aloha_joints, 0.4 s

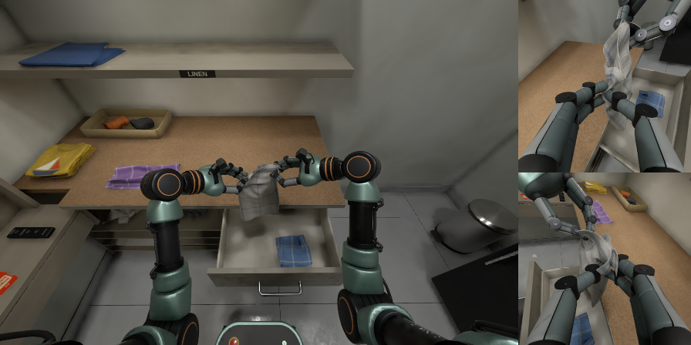R joints 15 -2 118 50 -94 32, 523 -49 1028, 37 78 -50, 93 -29 24, 0, tips 0 -4 146, 12 6 148, -12 4 147. L joints 7 -10 125 34 -91 31, 518 52 1010, 53 -67 -52, -85 -45 -28, 0, tips 0 7 146, 12 -3 147, -12 -5 148. Torso joints 705. Base. Head 0 48. Camera 132 0 1465, 67 0 -74, 0 -100 0
[0.124, -0.175, 2.186, 0.595, -1.591, 0.537, 0.00, 0.000, 0.007, 0.146, 0.012, -0.003, 0.147, -0.012, -0.005, 0.148, 0.263, -0.028, 2.059, 0.873, -1.649, 0.552, 0.00, 0.000, -0.004, 0.146, 0.012, 0.006, 0.148, -0.012, 0.004, 0.147, 0.705, 0.000, 0.000, 0.000, -0.001, 0.837]

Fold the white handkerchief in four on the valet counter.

[0.133, -0.165, 2.171, 0.604, -1.586, 0.537, 0.00, 0.000, -0.007, 0.139, 0.012, 0.007, 0.142, -0.012, 0.007, 0.142, 0.264, -0.034, 2.054, 0.859, -1.646, 0.551, 0.00, 0.000, 0.023, 0.129, 0.012, -0.018, 0.135, -0.012, -0.018, 0.136, 0.705, 0.000, 0.000, 0.000, -0.001, 0.838]
